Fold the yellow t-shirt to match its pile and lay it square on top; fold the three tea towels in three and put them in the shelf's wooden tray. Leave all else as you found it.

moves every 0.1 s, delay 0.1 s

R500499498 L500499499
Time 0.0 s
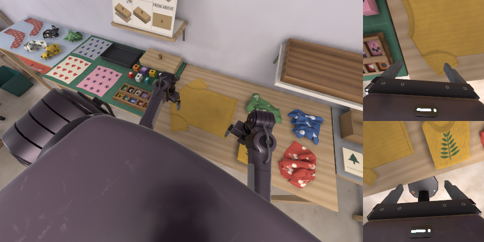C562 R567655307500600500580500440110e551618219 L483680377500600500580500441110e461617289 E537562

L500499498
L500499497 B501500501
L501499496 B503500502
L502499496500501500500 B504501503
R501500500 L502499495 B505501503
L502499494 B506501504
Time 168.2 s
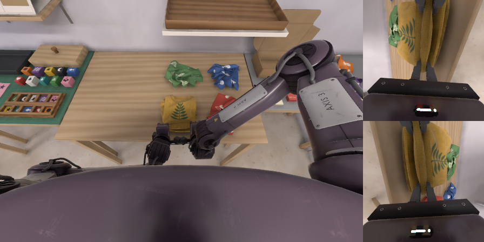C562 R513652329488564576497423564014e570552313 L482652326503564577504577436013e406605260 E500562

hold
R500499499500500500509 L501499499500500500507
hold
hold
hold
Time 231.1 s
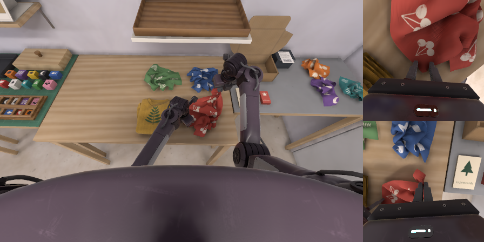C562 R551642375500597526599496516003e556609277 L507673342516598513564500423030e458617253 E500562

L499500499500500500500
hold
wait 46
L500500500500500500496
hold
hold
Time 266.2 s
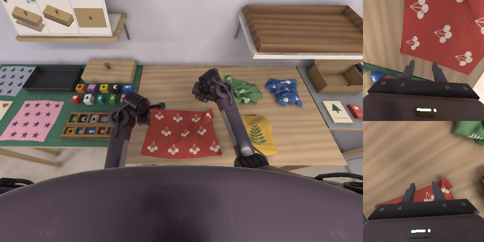C562 R527652367500596529592511463046e557613268 L459654336500597523508523403046e445619239 E500562

R494500502502499500500 L501498472501485496500
R495500502 L502498471501485496500
R496501502501499500500 L502499469501485497500
R495500502 L502499468501484497500
R496500501 L502499470501485496500
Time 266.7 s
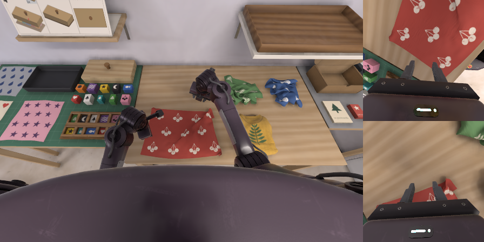C562 R524653369499595531593512465047e557613270 L460653320500597525538524411046e439617222 E500562

L502500482
L501500493500498499500
hold
hold
B500499501
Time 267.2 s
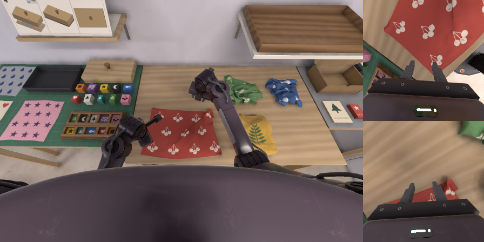C562 R523653370499595531593512465047e557613271 L460653314500597526548523415046e434615215 E500562

B500494509
B500484524
B500473540
R504500499500500500500 L504499499500500501500 B500464553
B501458562
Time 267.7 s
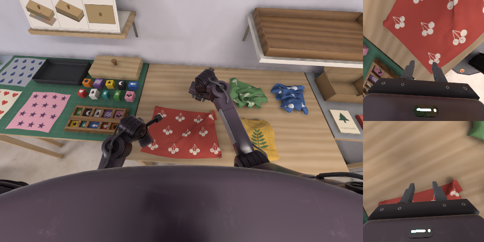C562 R524653370500595531593512465047e558613269 L461653314500597526548523415046e433615216 E500562

B501455566
R499499500 B501455566
B501459561
B501467550
B500476537
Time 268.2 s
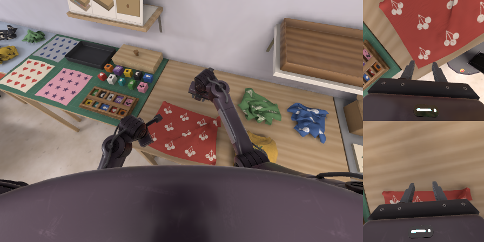C562 R523653370499595531593512465047e556612270 L460653314500597526548523415046e431615217 E500562

B500487521
hold
hold
hold
hold
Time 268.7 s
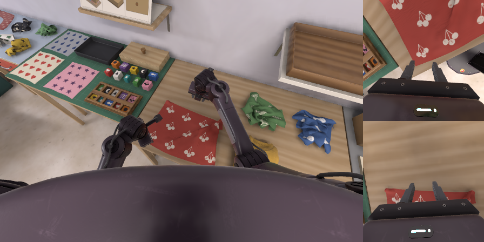C562 R523653370500595531593512465047e558612271 L460653314500597526548523415046e434615215 E500562

hold
hold
hold
hold
hold
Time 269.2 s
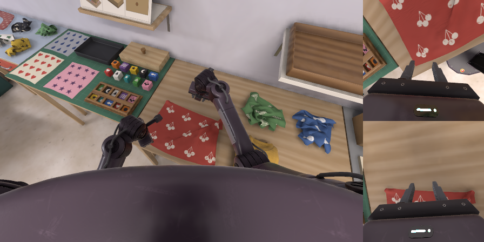C562 R523653370500595531593512465047e557612271 L460653314500597526548523415046e433615215 E500562

R497501497 L503501497500497499500
R495503495500501499500 L506504495500494498500
R493505494500502498500 L508506494499493497500
R491506494500502498500 L509506494499492496500
R490506494500502498500 L511506493499490495500
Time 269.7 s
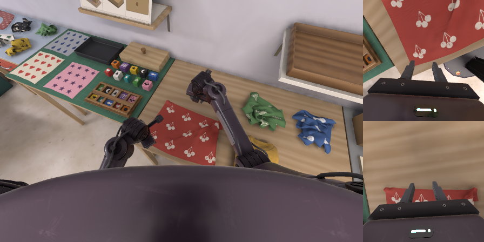C562 R521655368502595531593510463047e558612271 L463655312501597525556520420046e432614215 E500562

R490507493501501497500 L510507492499489495500
R489508492501502497500 L511508492499489495500
R488508492500502498500 L512508492499489495500
R488507492500502498500 L512508492499489495500
R488507492500502498500 L512508492499489495500
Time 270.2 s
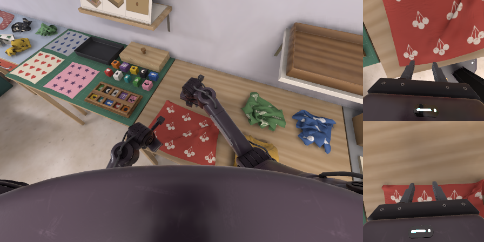C562 R515660365508595531592505460047e560612272 L469659309505597524573512433046e430613213 E500562

R489507492500502498500 L512508492499489495500
R489507492500502498500 L512508492499489495500
R490507493500502498500 L510507493499490495500
R491506494500501498500 L509506494499491495500
R492505494500501498500 L508505494499492496500
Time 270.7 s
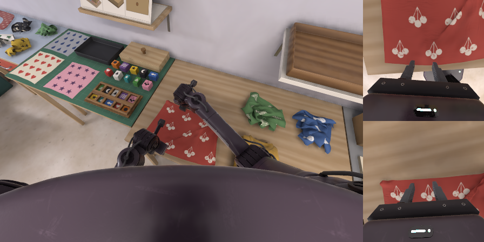C562 R509664361513594531590502457047e559611274 L475664305510597523586503449046e428612212 E500562

R494504495 L507504495500494497500
R497502497 L504502497500497499500
hold
R500499499
R500499499500500499500
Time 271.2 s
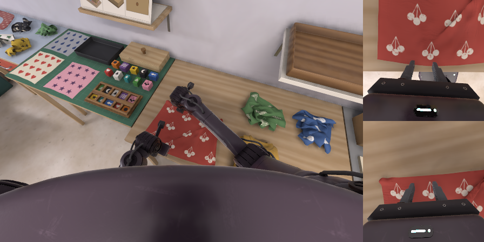C562 R506665360515594530590500456047e558610275 L477666304511597523590500456046e428612211 E500562

hold
hold
R501502499 L501502499
R502504500 L502505500
R502506500 L502506500
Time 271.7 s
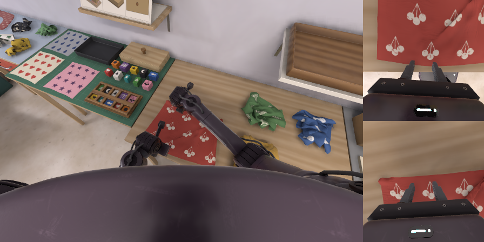C562 R506666360516594530590499456047e558610275 L477666304511597523590500456046e428612211 E500562

R501507500 L501507500
R502508500 L501508501
R502508500 L501508501
R502507501 L502508500
R502507501 L502507500
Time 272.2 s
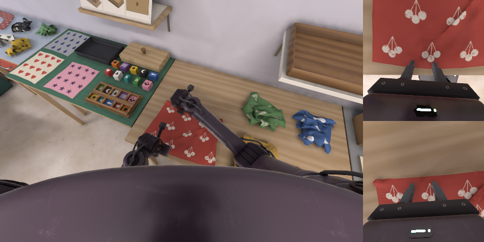C562 R507671360516594530590499456047e558610275 L478671304511597523590500455046e429612212 E500562

R501506500 L501507500
R501505499 L501505500
hold
R501501499500500500497 L500501499
hold
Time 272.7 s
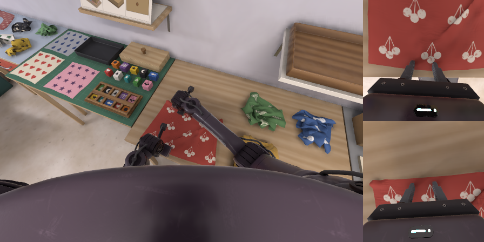C562 R507673361515594531590500456047e558610276 L478673305511597523590500455046e429613213 E500562

hold
R501501499500500500509
hold
hold
R501501499500500500497 L500501499500500500496
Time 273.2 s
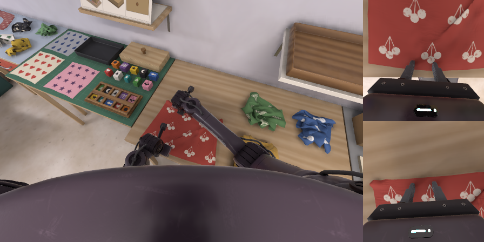C562 R507673361515594531590500456046e558610276 L478673305511597523590500455046e429613213 E500562

hold
hold
hold
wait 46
R501501499500500500496 L500501499500500500496
hold
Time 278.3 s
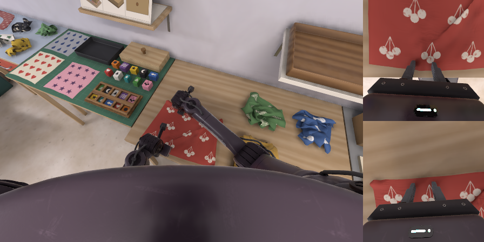C562 R507673361515594531590500456043e558610276 L478673305512597523590500456042e429613213 E500562

hold
hold
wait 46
R501501499500500500496 L500501499500500500496
hold
hold
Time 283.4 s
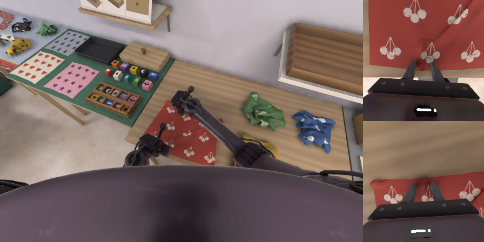C562 R507673361515594531590500456039e558610276 L478673305512597523590500456038e430613213 E500562

hold
hold
hold
hold
hold
hold
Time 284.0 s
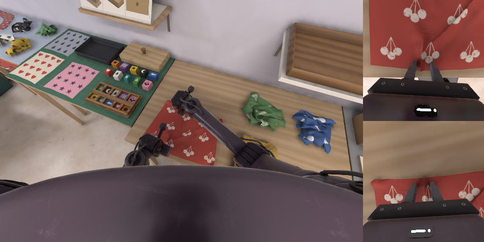C562 R507673361515594531590500456035e558610276 L478673305512597523590500456034e430613212 E500562

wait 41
R501501499500501500496 L500501499500500501496
hold
L500501499500500500500
hold
hold
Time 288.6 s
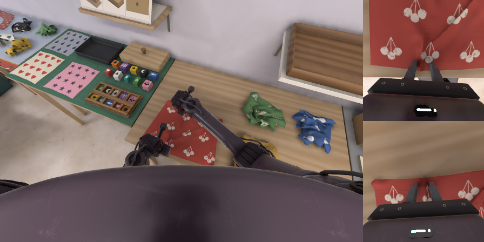C562 R507673361515594531589500455031e558610276 L478673305512597523590500456031e429613213 E500562

hold
R501501499500500500496 L500501498500500500496
hold
hold
R501501499500500500496 L500501499500500500497
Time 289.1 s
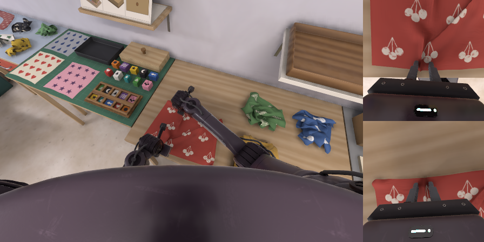C562 R507673361515594531590500455027e558610276 L478673305512596524590500456027e429613212 E500562

L500501498499500501497
L500501498499500501497
L500501499500500500500
hold
hold
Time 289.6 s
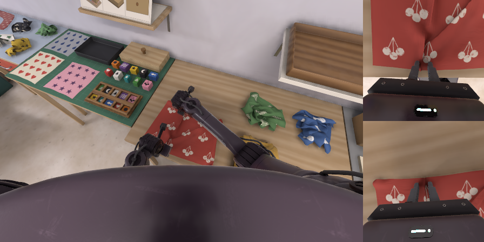C562 R507673361515594531590500455023e558610276 L478673305512597523590500456021e429613213 E500562

R501501500500500500496 L500501499500500500497
hold
hold
R501501499
R501501499500500500496 L500501498500500500497
